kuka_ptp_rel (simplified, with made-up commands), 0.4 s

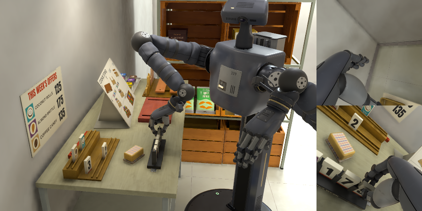R joints 110 15 -122 127 -109 92 -28, 414 -103 71, 1 -4 -100, 76 -65 3, 7, tips 15 36 123, 24 57 125, 6 58 124, -10 43 56, -22 42 51. L joints 31 72 7 115 74 -99 22, 453 428 267, 0 0 -100, -100 0 0, 96, tips 15 12 123, 21 -106 124, 4 -106 125, -13 -107 122, -28 -104 102. Torso joints 650. Camera 1085 906 752, -50 -76 -41, -83 55 0

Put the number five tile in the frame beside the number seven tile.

R: PTP_REL {A1 1.99, A2 0.90, A3 1.72, A4 0.73, A5 2.23, A6 0.70, A7 -1.32}
R: GRIP(12.0)
R: SET_thumb({thumb_x -1.1, thumb_y -13.0, thumb_z 3.2})
R: SET_index({index_x 1.2, index_y 8.5, index_z 2.3})
R: SET_middle({middle_x 0.2, middle_y 8.0, middle_z 2.2})
L: PTP_REL {A1 -0.10, A2 0.01, A3 0.14, A4 0.06, A5 0.02, A6 -0.02, A7 0.02}
